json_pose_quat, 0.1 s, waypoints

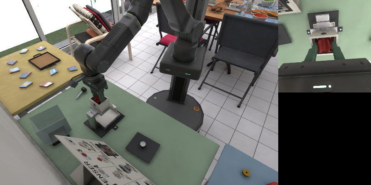R 602 -299 174, 0 0 -100, -31 -95 0, 39. Camera 1022 73 724, -66 -27 -70, -36 93 -1
{"arm": {"position": [0.602, -0.299, 0.174], "rotation": [0.001, 0.988, -0.156, 0.000], "gripper": 0.039}}

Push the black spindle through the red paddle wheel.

{"arm": {"position": [0.603, -0.299, 0.176], "rotation": [-0.002, 0.988, -0.155, -0.003]}}
